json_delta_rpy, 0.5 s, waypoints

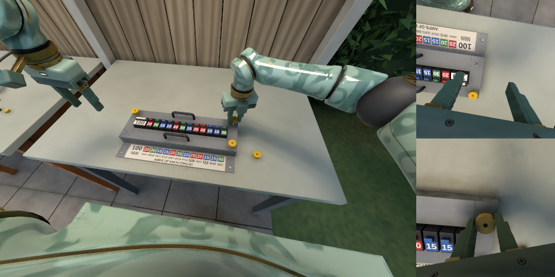R 519 -35 77, 1 1 -100, 33 -95 0, 29. L 388 407 211, -1 0 -100, 7 100 0, 66. Base. Head 9 56. Camera 140 11 491, 55 9 -83, 15 -99 0

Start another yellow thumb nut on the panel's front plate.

{"right": {"position": {"x": -0.3, "y": 0.3, "z": -12.9}, "grip": 0.15}, "left": {"position": {"x": -0.1, "y": -0.1, "z": 0.1}}, "base": {"forward": 0.0, "left": 0.1, "turn_left": 0.0}, "head": {"pan": -0.2, "tilt": 0.0}}
